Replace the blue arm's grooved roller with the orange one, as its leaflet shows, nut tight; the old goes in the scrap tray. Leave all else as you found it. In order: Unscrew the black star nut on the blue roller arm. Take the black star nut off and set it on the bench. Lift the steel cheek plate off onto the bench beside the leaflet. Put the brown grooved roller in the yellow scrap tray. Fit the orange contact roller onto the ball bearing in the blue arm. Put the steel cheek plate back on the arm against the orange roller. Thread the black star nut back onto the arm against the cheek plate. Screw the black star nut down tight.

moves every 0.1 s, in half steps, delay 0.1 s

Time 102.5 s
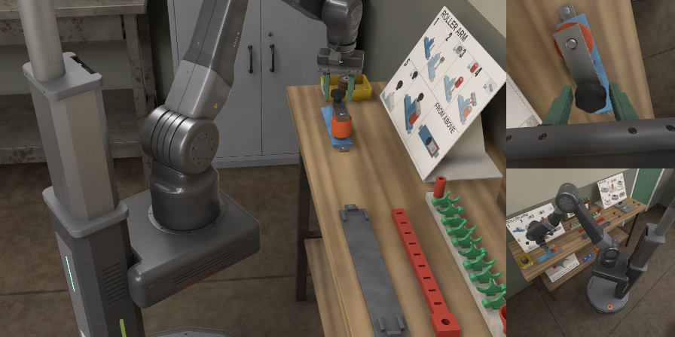C534 R551698622500600500401500511047e497579577

R498498499500398500500
R500498497500398500500
R500498497500398500500
R498500499500398500500
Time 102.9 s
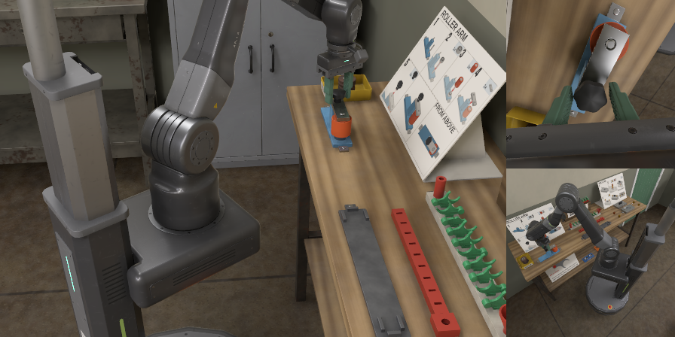C534 R551698622500600500421500439047e497579577

R498500499499398502500
R498498499499398502500
R500498497502398501500
R500498497502398501500
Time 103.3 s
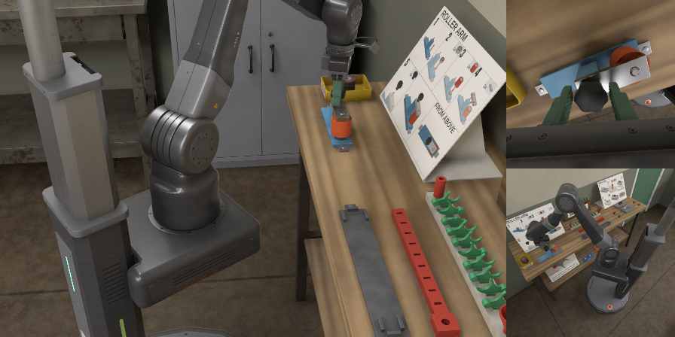C534 R551698622500600499488499401047e497579577

R498498499500398500500
R498498499500396500500
R498498499500396500500
R500498497500398500500
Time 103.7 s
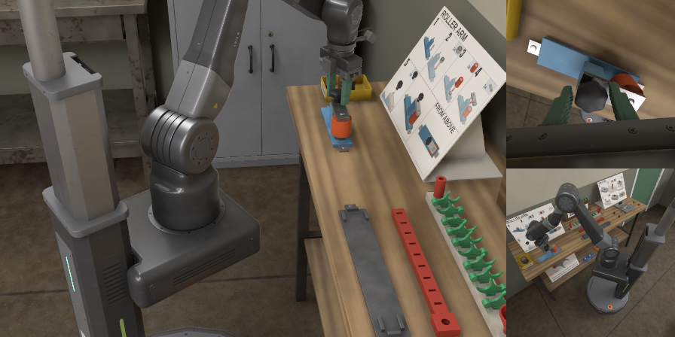C534 R551698622500600500562500422047e497579577

R500500497500398500500
R498500499500398500500
R498498499500398500500
R498498499502398501500
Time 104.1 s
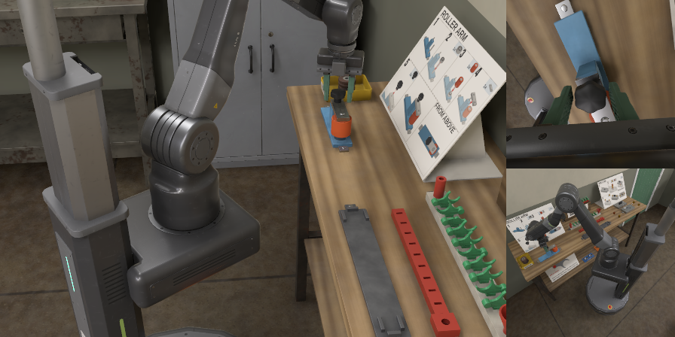C534 R551698622500600500599500489047e497579577

R500498497502398501500
R500498497500398500500
R498498499501398498500
R498498499501398498500
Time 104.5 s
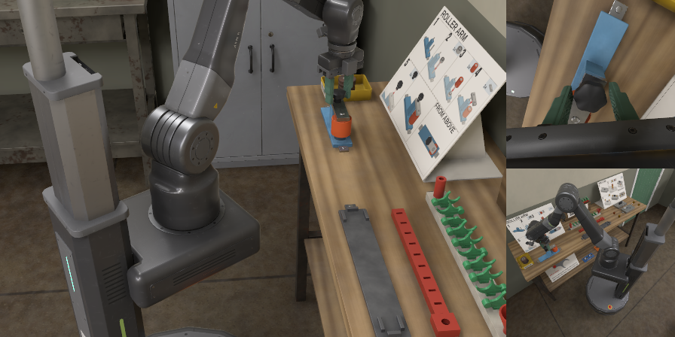C534 R551698622500600500578501563047e497579577

R500498497500398500500
R498500499500400500460
R498500499500412500460
R498498499500430500460
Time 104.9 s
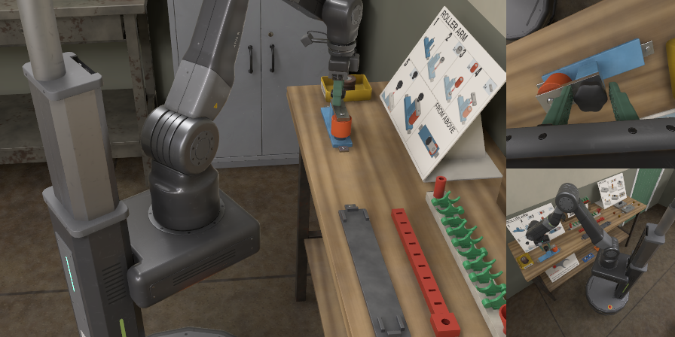C534 R551698622500600500511500599047e497579577

R500498497500460500500
R500498500500486500490
R500498500502498501490
R500498500502500501490
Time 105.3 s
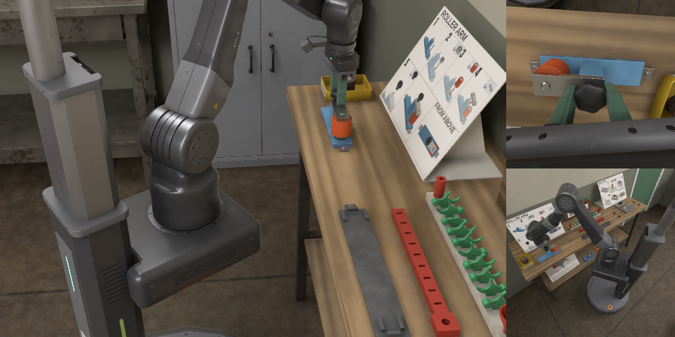C534 R551698622500600500477500597037e497579577

hold
hold
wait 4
R500498500500538500500
R500498500501576498500
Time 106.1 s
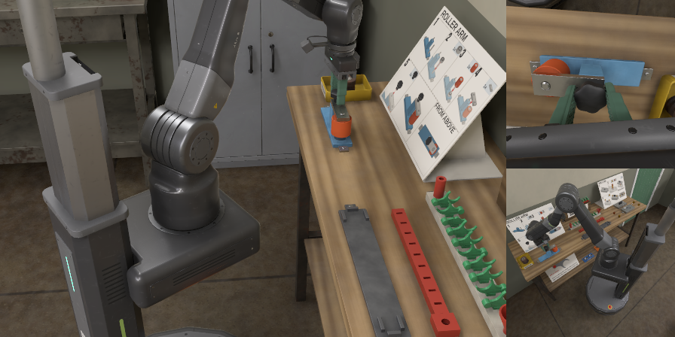C534 R551698622500600500481500598037e497579577

R500498500501594498500
R501498498500600500500
R501498498500604500500
R500498497500604500500
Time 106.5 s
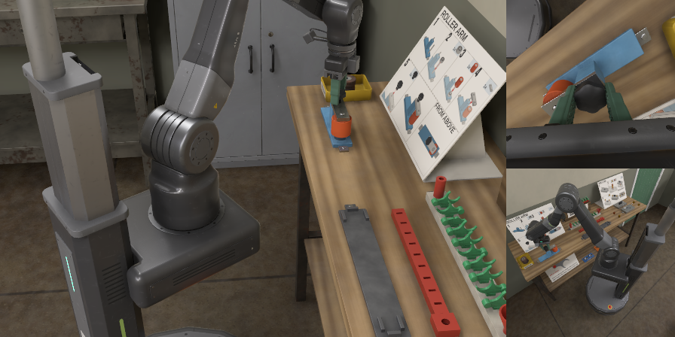C534 R551698622500600500551500586036e497579577

R500498497498604499500
R500498497498604499500
R500498497500602500500
R500498497500602500500
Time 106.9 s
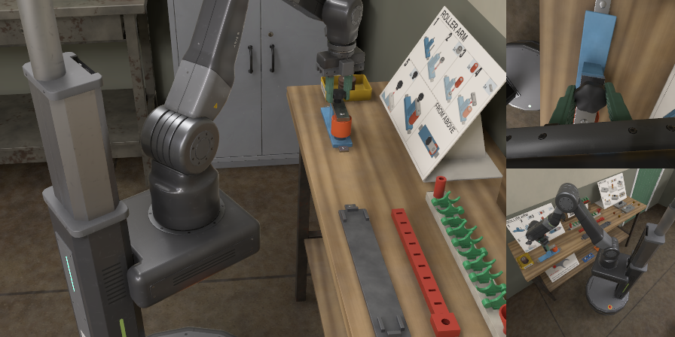C534 R551698622500600500597500524036e497579577

R500500497500604500500
R500500497500604500500
R498500499498602499500
R498500499498602499500
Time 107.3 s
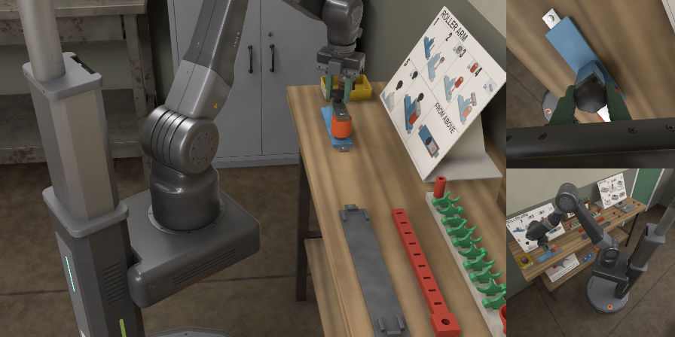C534 R551698622500600500585500448036e497579577

R498500499500604500500
R500500497498604499500
R498500499498602499500
R498500499500602500500
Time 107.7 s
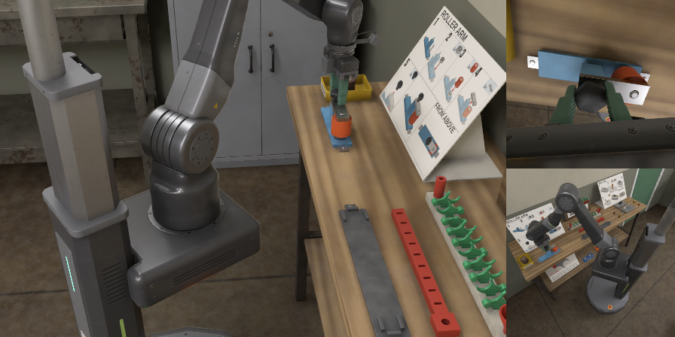C534 R551698622500600501522500403036e497579577

R498500499499602502500
R498500499499604502500
R498500499497604500500
R498500499499602502500
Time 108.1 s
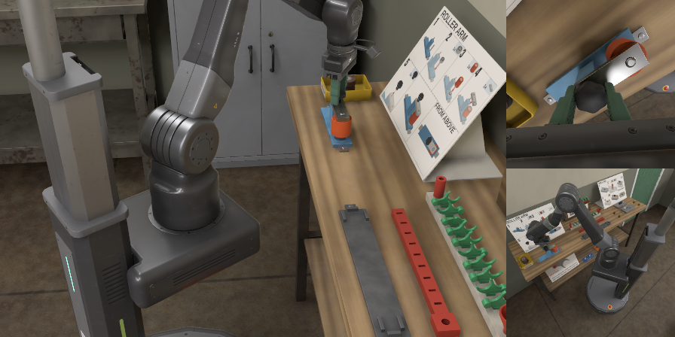C534 R551698622500600500446500416036e497579577

R498500499499602502500
R498500499499604502500
R498500499499604502500
R498500499499600502500
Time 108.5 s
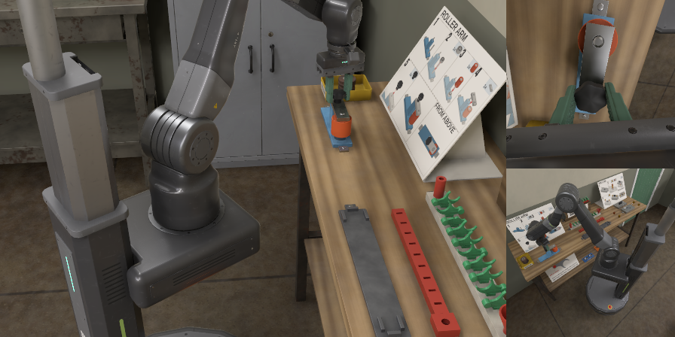C534 R551698622500600500402500479036e497579577

R498500499500588500500
R498500499500572500511
R498500499500540500500
R500500500500512500500
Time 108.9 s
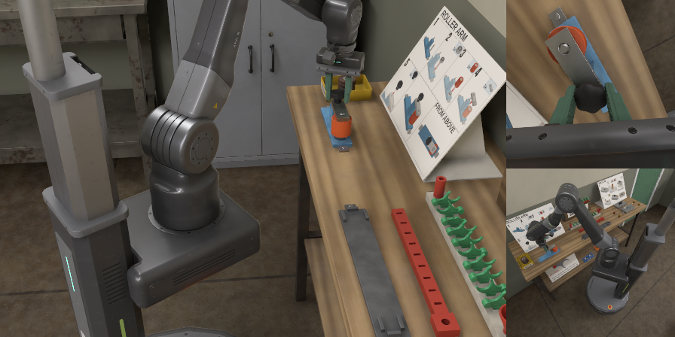C534 R551698622500600500408500539036e497579577

hold
hold
hold
hold
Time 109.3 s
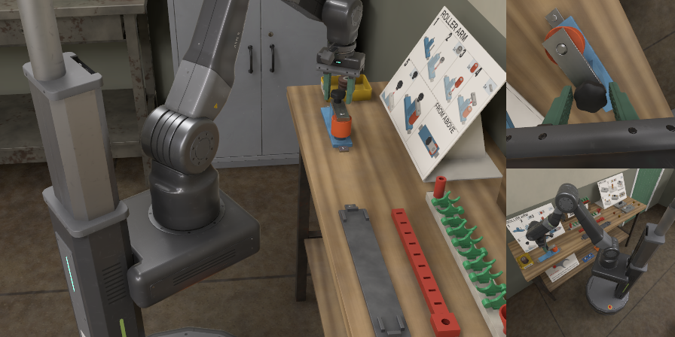C534 R551698622500600500408500540047e497579577

hold
R498498499500464500500
R498498499500426500500
R500498497500408500500
R500498497500402500500
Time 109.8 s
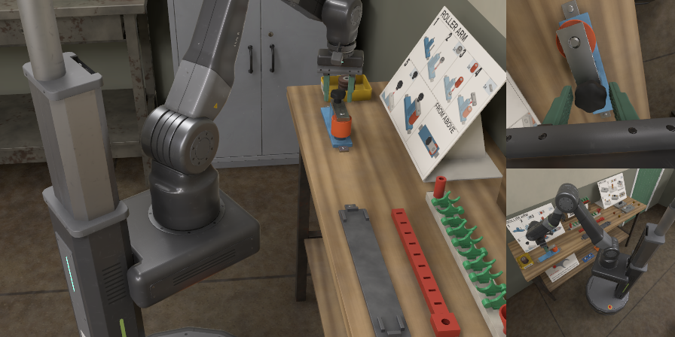C534 R551698623500600500400500504047e497579577

R498498499502398501500
R498498499502396501500
R500498497500398500500
R500498497500398500500
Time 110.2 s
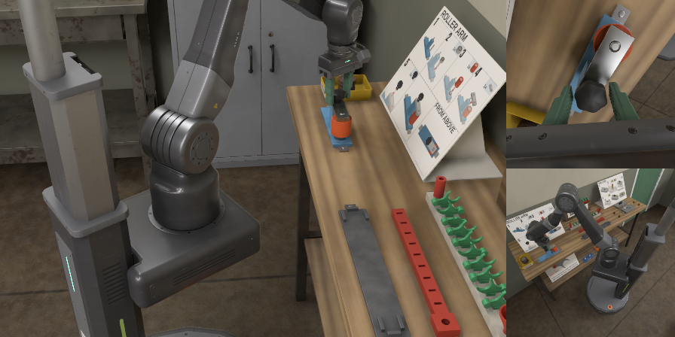C534 R551698622500600500426500433048e497579577

R498498499500396500500
R498498499500398500500
R498498499500398500500
R498498499500398500500
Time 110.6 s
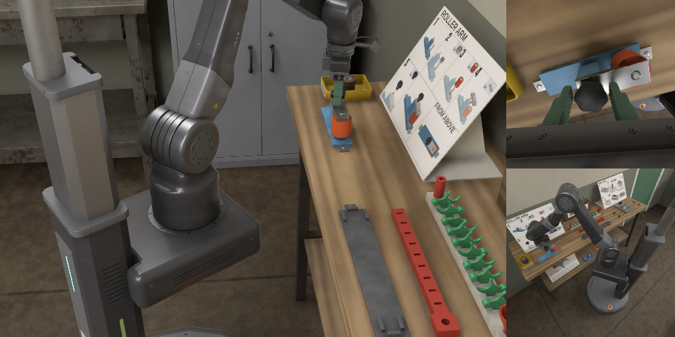C534 R551698622500600500496500400048e497579577

R500498497500398500500
R500498497500396500500
R498498499500396500500
R498498499500398500500
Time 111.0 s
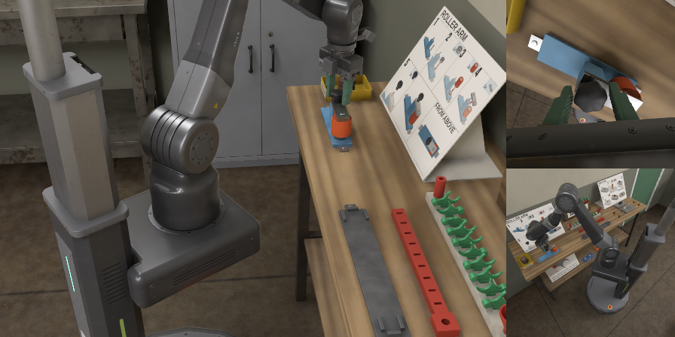C534 R551698622500600500569500427048e497579577

R498498499500398500500
R500498497500398500500
R500498497500398500500
R498498499500396500500
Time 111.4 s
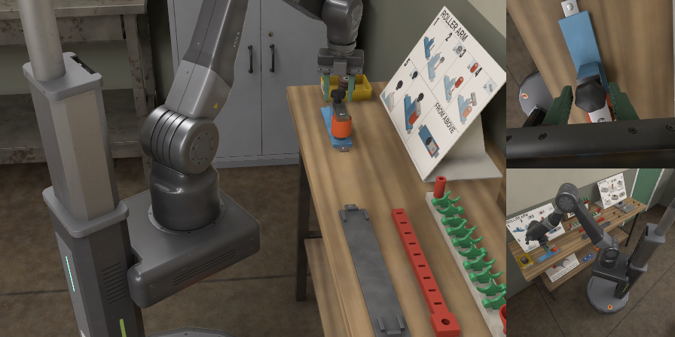C534 R551698622500600500600500497048e497579577

R498498499500396500500
R498498499500398500500
R500498497500398500500
R500498497500398500500
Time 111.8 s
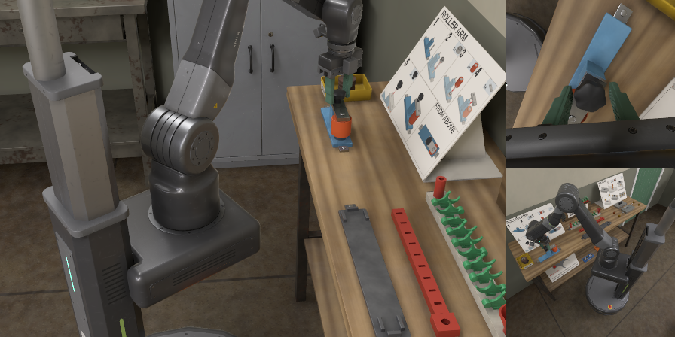C534 R551698622500600500572500569048e497579577

R498498499502398501500
R498498499502400501460
R500498497500412500460
R500498497500428500460
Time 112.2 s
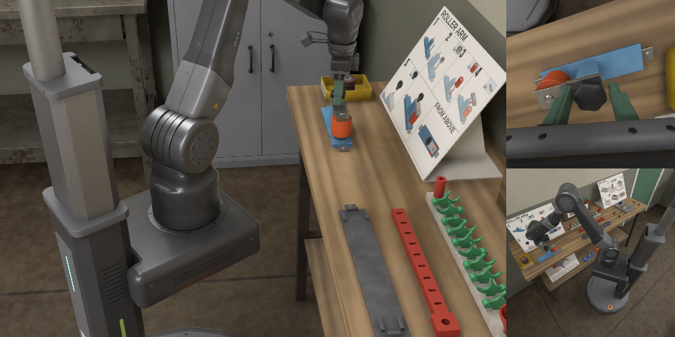C534 R551698622500600500504500600046e497579577

R498500499500458500463
hold
hold
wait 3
R498500499500540500500
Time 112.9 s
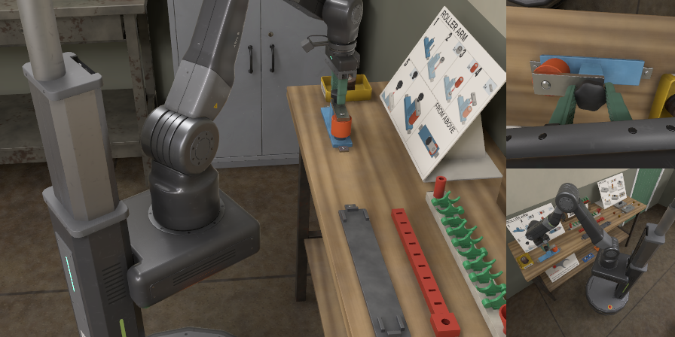C534 R551697622500600500478500597036e497579577

R498500499500580500500
R498500499500598500500
R498500499500604500500
R498500499500608500500
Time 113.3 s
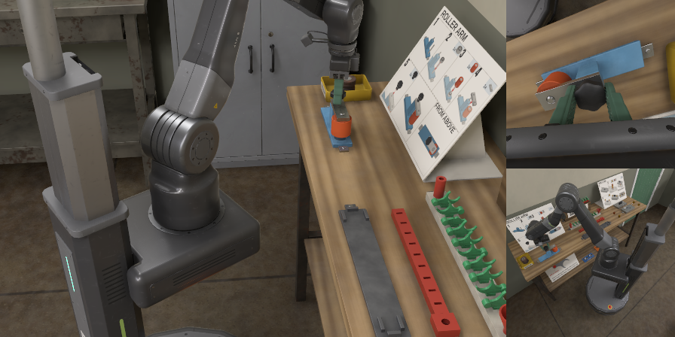C534 R551698622499600500527500596036e497579577

R498500499498610499500
R498500499498608499500
R498500499500608500500
R498500499500610500500
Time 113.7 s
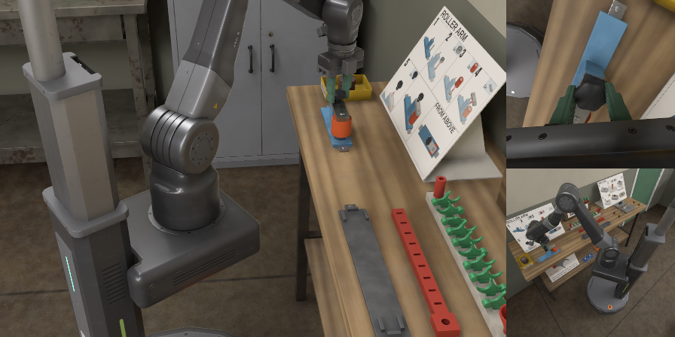C534 R551698622500600500589500545036e497579577

R498500499500610500500
R498500499500608500500
R500500500500608500500
R500500500500608500500
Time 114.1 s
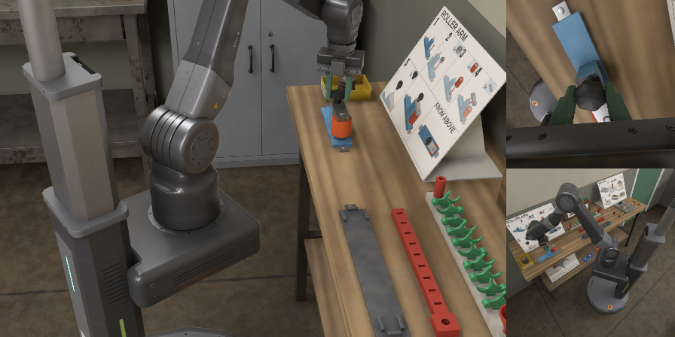C534 R551698622500600500593500464036e497579577

R500500500500610500500
R500500500500610500500
R500500500500606500500
R500500500500596500500
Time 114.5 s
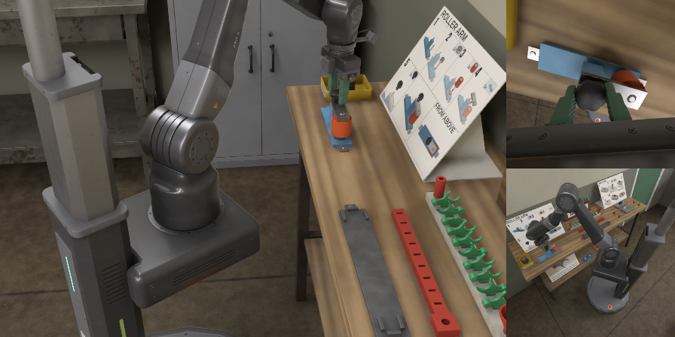C534 R551698622500600500535500406036e497579577

R498500499500586500500
R500500497500572500500
R500500497499560502500
R500500497499554502500
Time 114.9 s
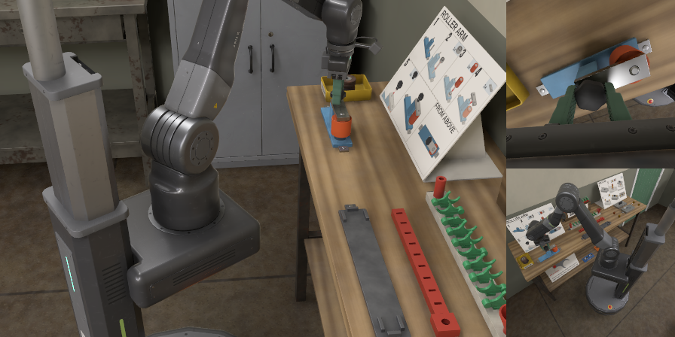C534 R551698622500600500470501405036e497579577

R500500497500554500500
R500500497500554500500
R500500497500554500500
R500500497499554502500
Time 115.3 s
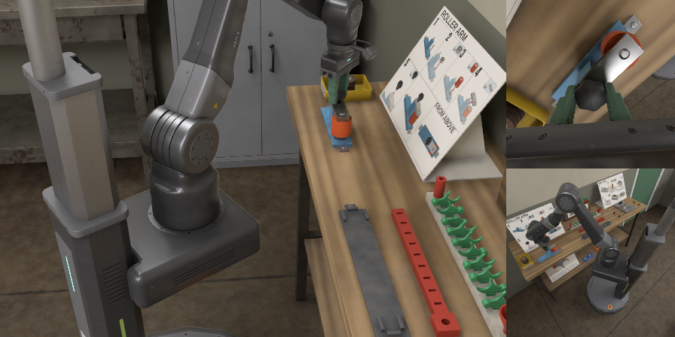C534 R551698622500600500434500425036e497579577

R500500497499554502500
R500500497500554500500
R500500497500556500500
R500500497499556502500
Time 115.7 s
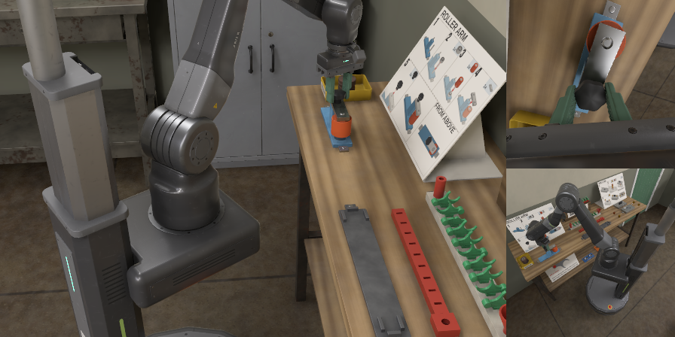C534 R551698622500600500410500457037e497579577

R498500499500554500500
R498500499500542500500
R500498497500480500500
hold
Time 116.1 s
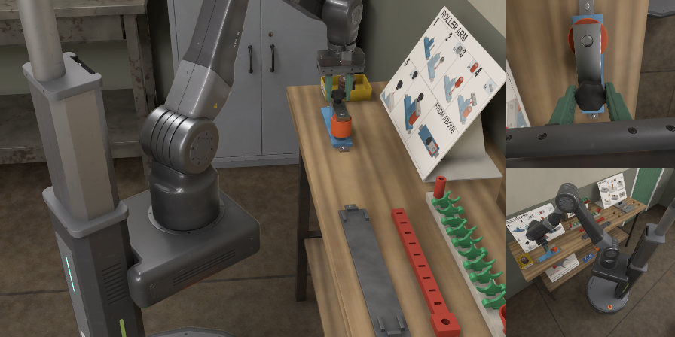C534 R551698622500600500400500491037e497579577

hold
R498498499500496500500
hold
R498498499500496500516
hold
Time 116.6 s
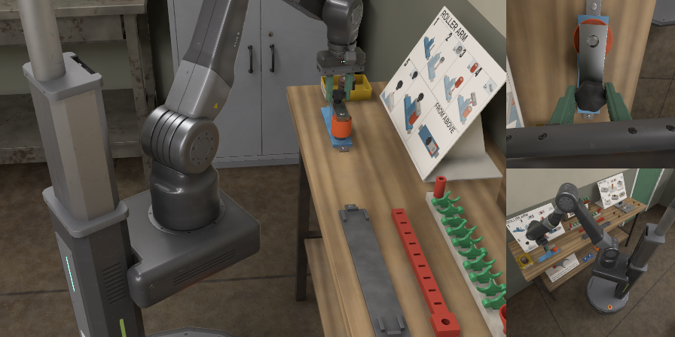C534 R551698622500600500402500478036e497579577

hold
hold
hold
hold
R500488497500500500527
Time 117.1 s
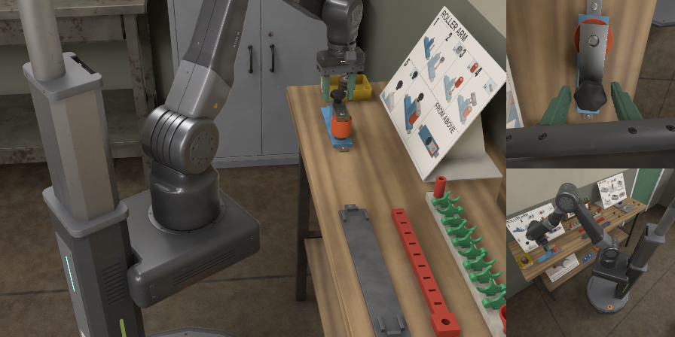C534 R551698622500600500403500477052e497579577

R500466497
R495440493
R489420488
R479412479500500500531
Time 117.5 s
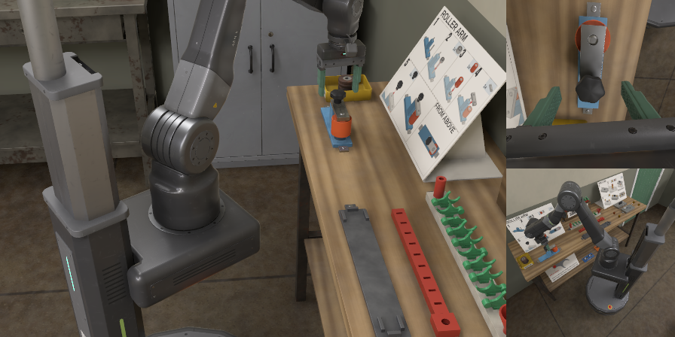C534 R551691622500600500403500477079e494576573

R468414467
R466428466500500500500
R475450474
R486472485
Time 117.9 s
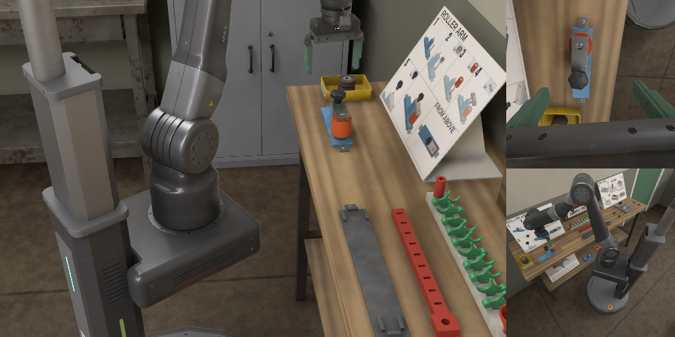C534 R545672616500600500403500477110e485569562

hold
R498498499
hold
hold
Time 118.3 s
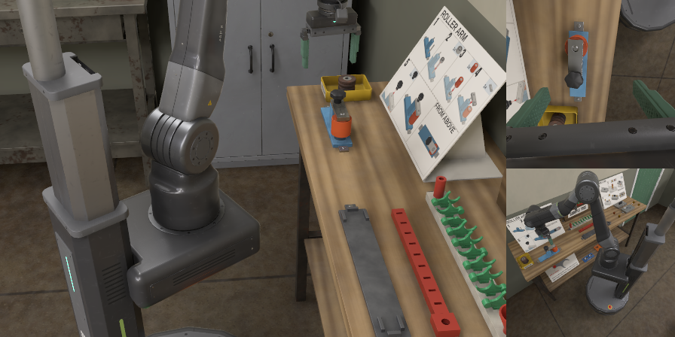C534 R543669614500600500403500477110e483567559

hold
hold
hold
hold
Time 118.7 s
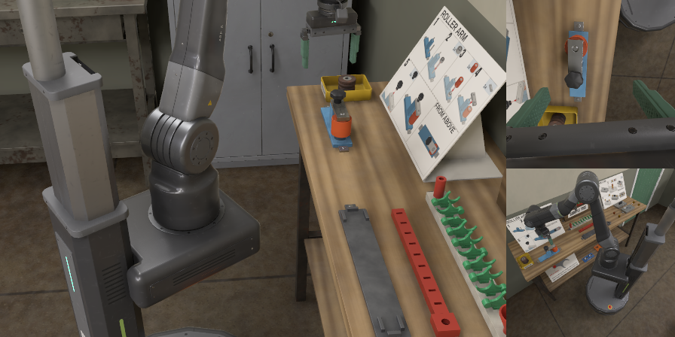C534 R543669614500600500403500477110e483567559

hold
hold
